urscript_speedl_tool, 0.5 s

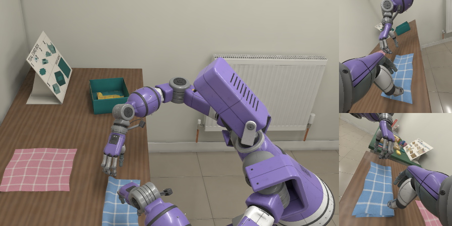R -151 951 1070, 3 99 -13, -32 -11 -94, 52, tips 15 13 124, 21 80 126, 4 80 125, -13 81 122. L -67 951 884, 1 98 18, 55 15 -83, 52, tips 15 -13 125, 21 -80 126, 4 -81 125, -13 -81 122. Base. Camera 1051, 3 54 84, 100 -6 0

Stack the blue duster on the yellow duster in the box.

speedl(in_tool([-0.009, 0.073, 0.041, 0.16, -0.06, -0.48]), a=5) # right
rq_move(118) # right
set_thumb([0.000, 0.000, 0.000]) # right
set_index([0.000, 0.000, 0.000]) # right
set_middle([0.000, 0.000, 0.000]) # right
set_ring([0.000, 0.000, 0.000]) # right
speedl(in_tool([0.017, -0.065, 0.046, -0.23, -0.10, 0.57]), a=5) # left
rq_move(116) # left
set_thumb([0.000, 0.000, 0.000]) # left
set_index([0.000, 0.000, 0.000]) # left
set_middle([0.000, 0.000, 0.000]) # left
set_ring([0.000, 0.000, 0.000]) # left
set_base([0.000, 0.000, 0.000])
